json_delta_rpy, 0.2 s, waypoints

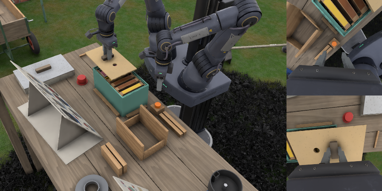R 425 -104 183, 0 -1 -100, 11 -99 1, 23. L 311 188 181, 0 1 -100, -69 -72 0, 50. Base. Camera 903 936 1049, -40 -59 -71, -85 52 4

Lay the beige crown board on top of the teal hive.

{"right": {"position": {"x": 3.9, "y": 52.6, "z": 3.4}, "rotation": {"roll": 0.3, "pitch": 0.0, "yaw": 0.0}, "grip": 0.14}, "left": {"position": {"x": 0.2, "y": 0.1, "z": 0.0}}}
